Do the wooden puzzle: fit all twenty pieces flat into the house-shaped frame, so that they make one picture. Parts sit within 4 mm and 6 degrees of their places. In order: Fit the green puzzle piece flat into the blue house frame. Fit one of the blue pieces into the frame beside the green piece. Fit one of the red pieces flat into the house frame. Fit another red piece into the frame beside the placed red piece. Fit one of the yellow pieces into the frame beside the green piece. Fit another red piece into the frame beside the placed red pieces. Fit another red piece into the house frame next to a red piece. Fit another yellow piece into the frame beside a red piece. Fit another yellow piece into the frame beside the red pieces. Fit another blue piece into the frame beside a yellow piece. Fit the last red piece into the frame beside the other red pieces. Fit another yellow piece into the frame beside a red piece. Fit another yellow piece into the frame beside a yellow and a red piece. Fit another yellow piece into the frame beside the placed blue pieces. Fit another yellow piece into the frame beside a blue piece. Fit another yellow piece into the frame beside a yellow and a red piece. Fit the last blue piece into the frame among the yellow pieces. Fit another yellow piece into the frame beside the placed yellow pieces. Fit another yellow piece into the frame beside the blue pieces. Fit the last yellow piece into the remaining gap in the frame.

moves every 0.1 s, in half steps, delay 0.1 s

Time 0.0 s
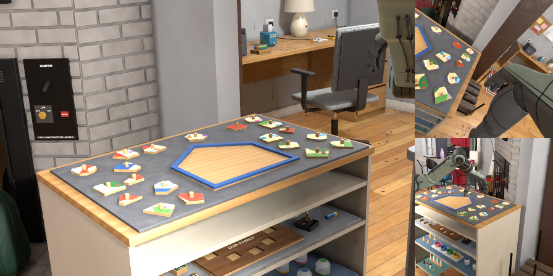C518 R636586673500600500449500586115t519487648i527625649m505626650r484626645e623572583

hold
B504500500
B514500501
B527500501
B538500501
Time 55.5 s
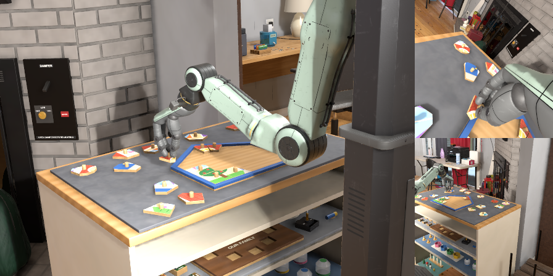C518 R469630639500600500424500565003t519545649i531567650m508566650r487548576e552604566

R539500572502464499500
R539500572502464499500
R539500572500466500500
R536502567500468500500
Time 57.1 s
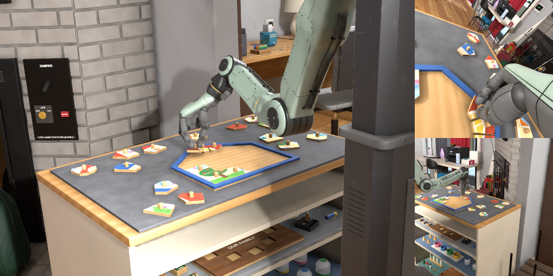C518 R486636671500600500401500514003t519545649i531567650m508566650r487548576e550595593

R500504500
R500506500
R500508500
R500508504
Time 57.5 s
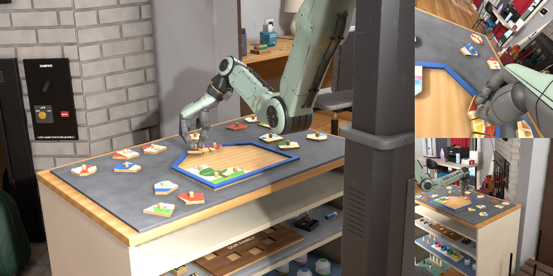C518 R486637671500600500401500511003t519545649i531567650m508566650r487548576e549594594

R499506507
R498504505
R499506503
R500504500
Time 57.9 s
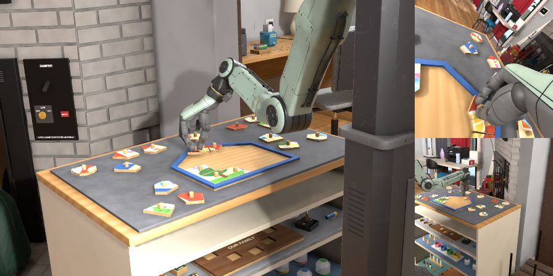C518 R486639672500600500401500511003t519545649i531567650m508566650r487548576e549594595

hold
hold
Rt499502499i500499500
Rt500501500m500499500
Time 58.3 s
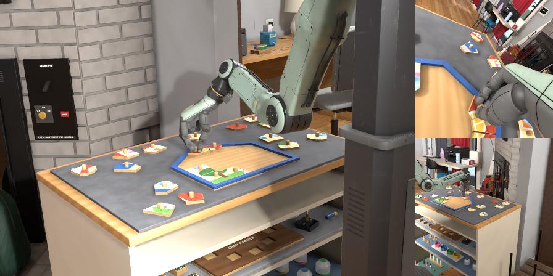C518 R486639672500600500401500511003t519545649i531567650m508566650r487548576e549594595

R500498500t500499500i500501500m500501500
hold
Rt500499500i500502500m500501500
Rt500499500m500502500
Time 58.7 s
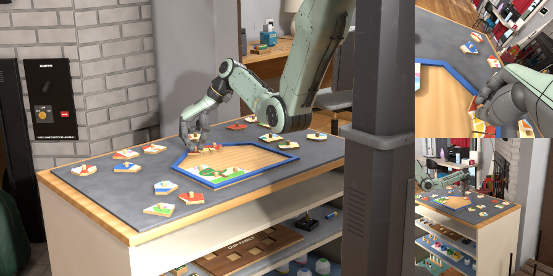C518 R486639672500600500401500511005t519544649i531568650m508567650r487548576e549594595

Rt500497500i500503500m500504500
Rt500495500i500505500m500506500r500500501
Rt500496500i500504500r500500503
Ri500502500
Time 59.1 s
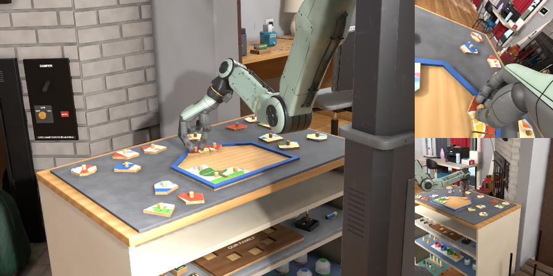C518 R486639672500600500401500511013t519540649i531572650m508572650r487548576e549594595

hold
Rr500500501
Rr500500501
R500494500
R500486500
R500478500t500501500
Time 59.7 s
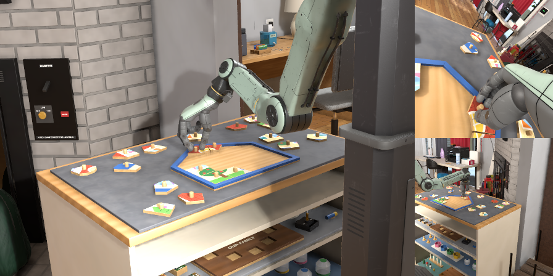C518 R486638672500600500401500511015t519539649i531573650m508574650r487548579e549594595

R501474502t500499500i500501500
R506474513499506498500t500498500i500502500m500502500
R514480527499512498500
R525486546500520500500
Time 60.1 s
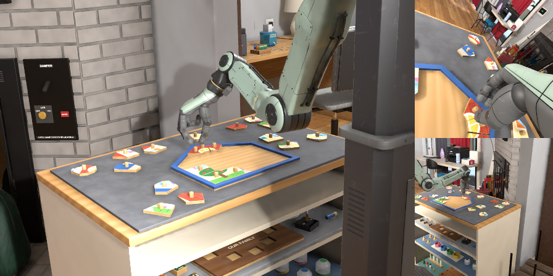C518 R486633673500600500401500513017t519538649i531574650m508574650r487548579e549593596

R534490562500526500500
R541494572500530500500
R544496579502534499500
R547498580502536499500
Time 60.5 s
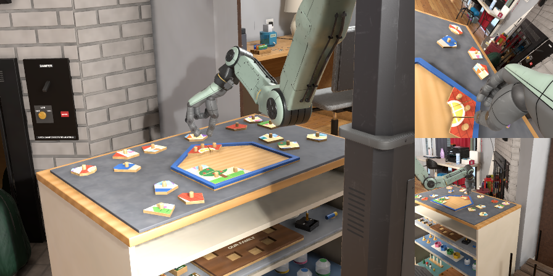C518 R493631686500600499405500531019t519537649i531575650m508576650r487548579e550591602

R547498580502536499500
R544498579503536501500
R545500581503536501500
R545500581502534499500
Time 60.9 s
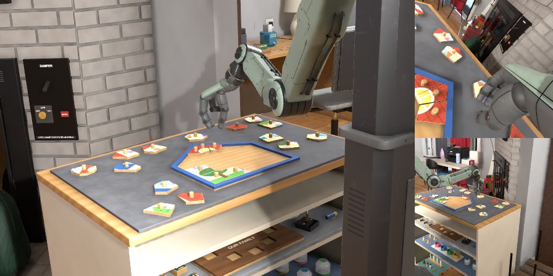C518 R503630704500600500417500556019t519537649i531575650m508576650r487548579e553586609

R545500581502534499500
R544506579502536499500
R544512579502536499500
R541512574502532499500
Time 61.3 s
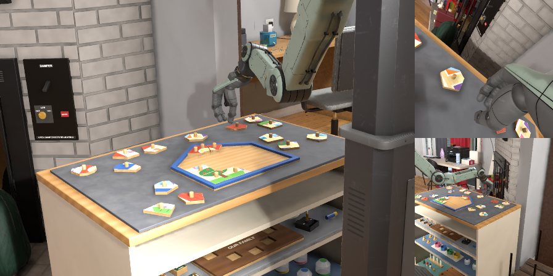C518 R513631721500600499435501576019t519537649i531575650m508576650r487548579e554579618

R536512565502528499500
R526512550504522498500
R518512531504516498500
R508508514
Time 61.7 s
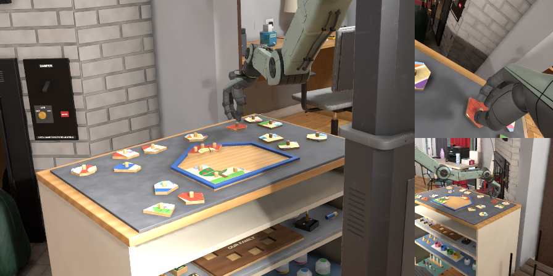C518 R521634736500600499452501588019t519537649i531575650m508576650r487548579e554569627

hold
hold
hold
R498502501
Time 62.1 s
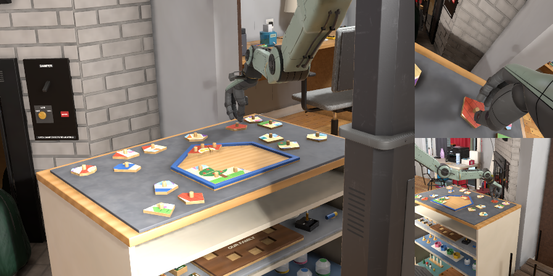C518 R522635738500600500455500589019t519537649i531575650m508576650r487548579e554568628

R498508501
R500518500
R500522500t500506500i500496500m500495500
R500520500t500507500i500495500m500494500
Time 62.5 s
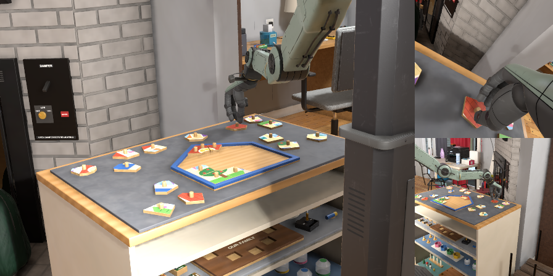C518 R522637738500600500455500589019t519537649i531575650m508576650r487548579e554567629

R500514500t500507500i500494500m500494500
Rt500506499i500494499m500494499
R500502500t500506500i500494500m500494500
Rt500506500i500495500m500494500
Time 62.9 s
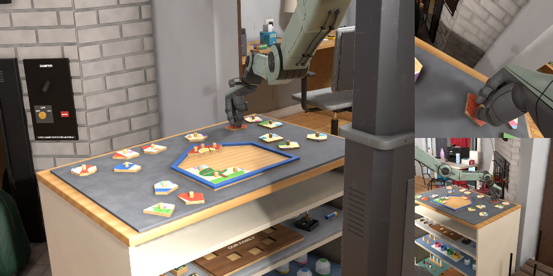C518 R522640738500600500455500589005t519544649i531568650m508569650r487548579e554567630

Rt500502499i499500500m500499499
Rt501503498i499500499m500499498r500500499
R500500500r500500497
R500494500
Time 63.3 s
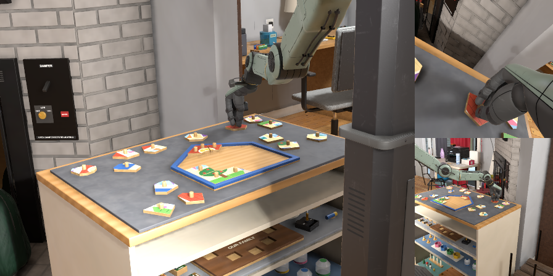C518 R522640738500600500455500589003t519545649i531567650m508567650r487548579e554566630

R500486500t500503499
R499478498
R496474491
R488474477500496500500
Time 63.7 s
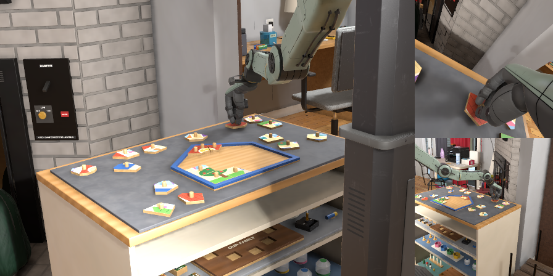C518 R522637738500600500455500589002t520545649i531567650m508567650r487548577e554568629

R479474459500490500500r500501499
R471478441500488500500
R466484430498486501500
R461490417498482501500
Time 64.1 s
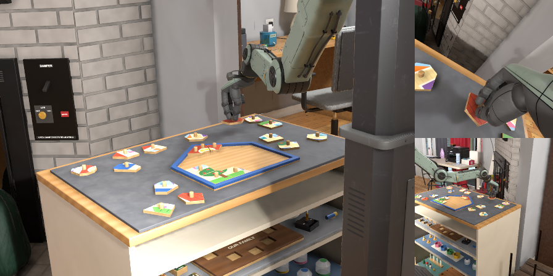C518 R518632729500600501450499587002t520546649i531567650m508567650r487549576e554577620

R454496407497480499500
R452500403497480499500
R452502401498480501500
R452502401498480501500
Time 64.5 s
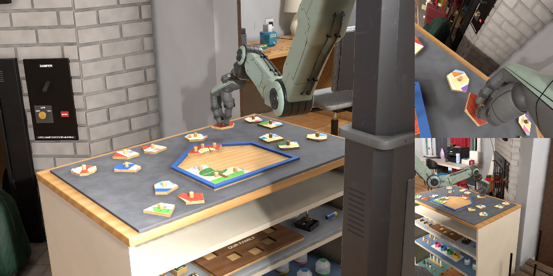C518 R509630709500600501439500579002t520546649i531567650m508567650r487549576e553588606

R452502403498480501500t499502500
R452502403498480501500
R452502403497480499500
R452500403497480499500
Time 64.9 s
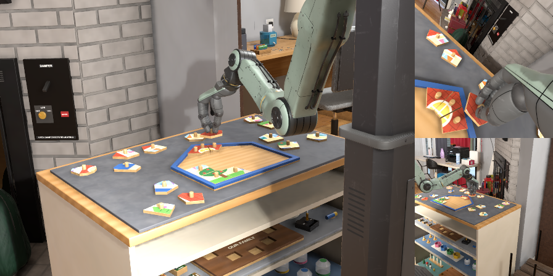C518 R498631688500600501428499569003t519545649i531567650m508567650r487549576e552596592

R454502407498480501500
R458506416498482501500
R466510430498484501500
R475514450498488501500
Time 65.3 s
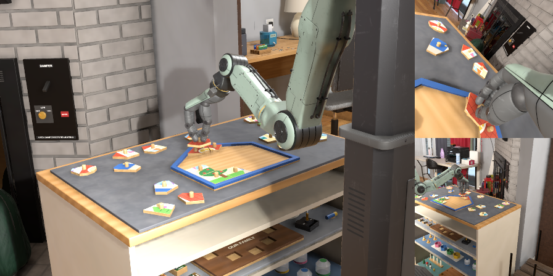C518 R489631667500600501418500558003t519545649i531567650m508567650r487549576e553601580

R483520466498492501500
R490522483
R494520492498498501500
R498512496
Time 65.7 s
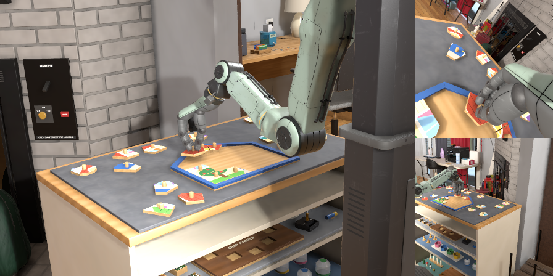C518 R485635659500600501415500553003t519545649i531567650m508567650r487549576e553602575

hold
hold
R502498499500490500500
R504500498500482500500
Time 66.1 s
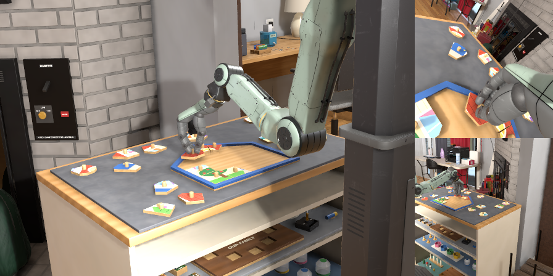C518 R484636658500600500415500552003t519545649i531567650m508567650r487549576e554602575

R504502498500488500500
R502504499
R500506500
R500508500
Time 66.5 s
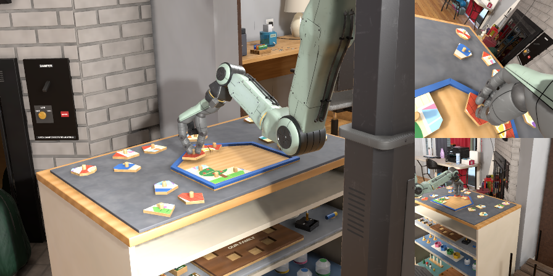C518 R485637658500600500411500545003t519545649i531567650m508567650r487549576e554602576

R499508503
R497508503
R497506503
hold
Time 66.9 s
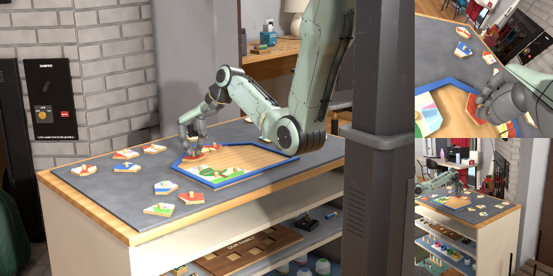C518 R485639658500600500411500545003t519545649i531567650m508567650r487549576e554602576

R500500500
hold
hold
Rt500501499i500499500m500499500
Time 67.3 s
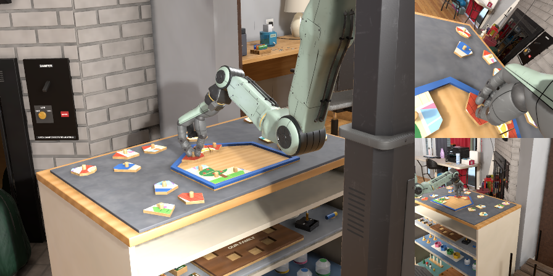C518 R485639659500600500411500545003t519545649i531567650m508567650r487549576e554602576

Rt499500500i500499500m500499500
Rt500499500i500501500m500501500
hold
Rt500499500i500502500m500502500
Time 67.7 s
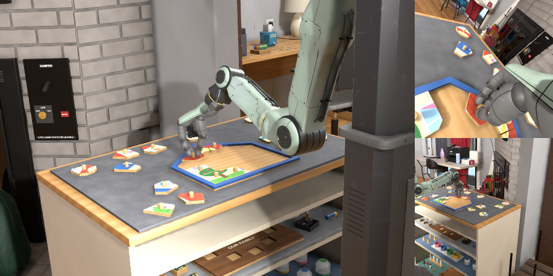C518 R485639659500600500411500545004t519544649i531568650m508567650r487549576e554602576

Rt500498500i500502500m500502500
Rt500495500i500505500m500506500
Rm500505500r500499502
Ri500503500m500503500r500499503
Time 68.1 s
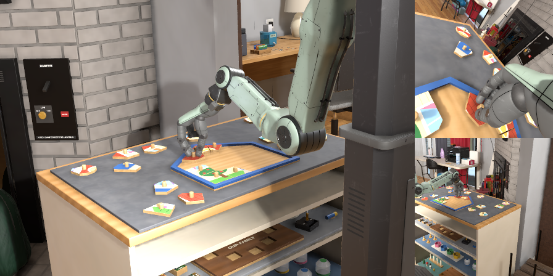C518 R485639659500600500411500545012t519541649i531571650m508572650r487549576e554602576

Rr500499503
R500496500r500500502
R500490500
R500482500
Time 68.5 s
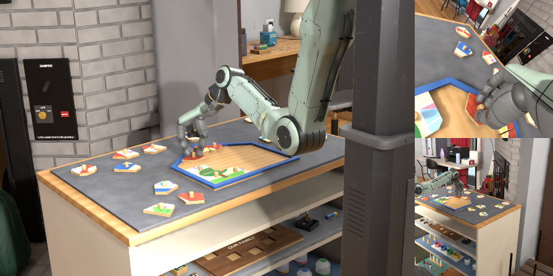C518 R485638659500600500411500545015t519539649i531573650m508573650r487548579e554602576

R500474500
R493472503t500498500i500502500m500502500
R477478508500498500500
R456484515499494498500
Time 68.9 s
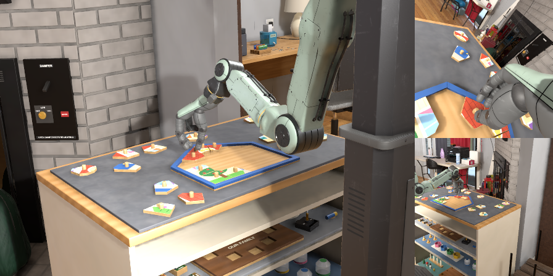C518 R483633659500600500411500545017t519538649i531574650m508574650r487549579e553601577

R437488521499492498500
R422492526500492500500
R412496528501492502500
R406496531501492502500
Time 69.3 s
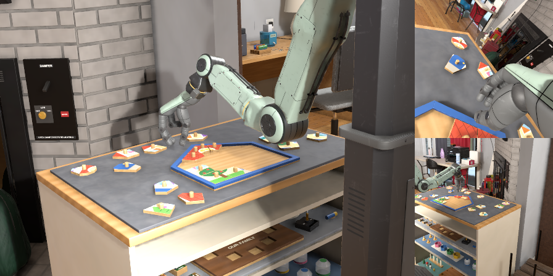C518 R469631664501600500408501539019t519537649i531575650m508575650r487549579e545597586

R406498531501490502500
R408502530501490502500
R410508529501492502500
R416512527501492502500
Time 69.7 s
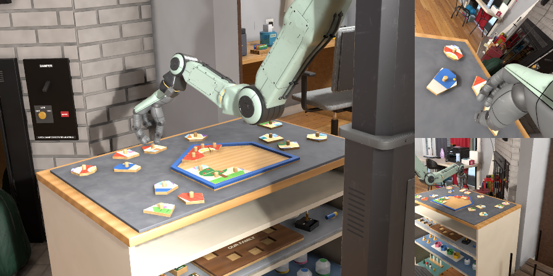C518 R448631671501600499405501533019t519537649i531575650m508575650r487549579e532587597

R425512524503494501500
R434510523503494501500
R451512517
R466512513502498504500
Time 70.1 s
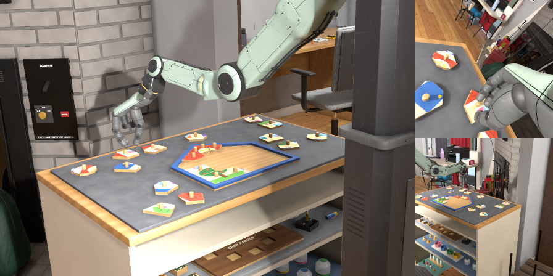C518 R432634676501600499404502528019t519537649i531575650m508575650r487549579e519574607

R485510507
R496502502
hold
hold
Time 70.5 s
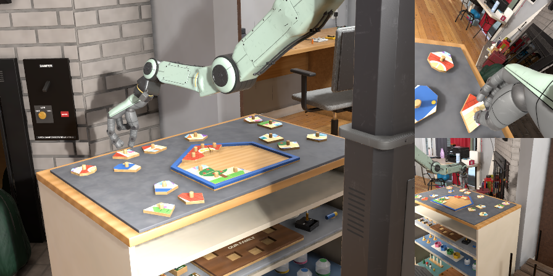C518 R429635677500600500404500527019t519537649i531575650m508575650r487549579e516569609

R500512500
R501522502500498500500t501504500i500498500m500498500
R501522502t501507500i500495500m500494500
R500516500t500507500i500495500
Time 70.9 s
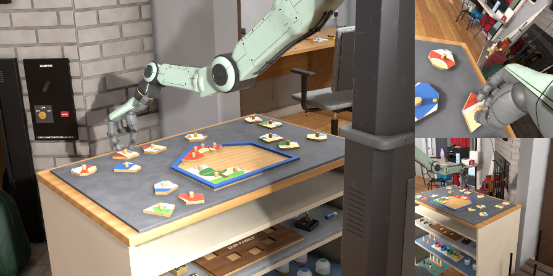C518 R429638677500600500404500526016t519539649i531574650m508574650r487549579e515568610

R498508501t500506500i500495500m500494500
Rt500506500i500495500m500494500
R500500500t500506500i500494500m500494500
Rt500502499i500498500m500498499
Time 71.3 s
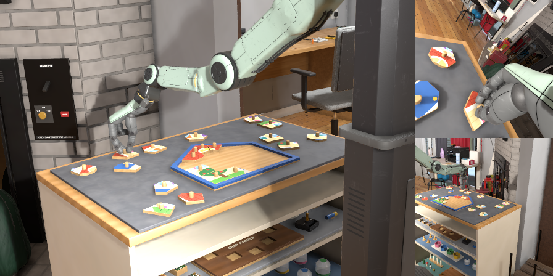C518 R428640677500600500404500526003t520546650i531568650m508567651r487549579e515567610

Rt500504498i499499499r500500499
Rr500500498
R500496500r500500497
R500490500
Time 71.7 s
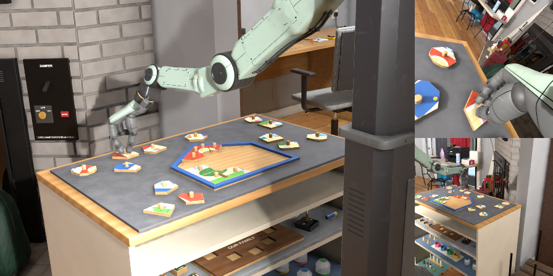C518 R429640677500600500404500526002t519546649i531568650m508567650r487549578e515568610

R500482500
R502476499500502500500
R506472495500506500500
R513474490500512500500
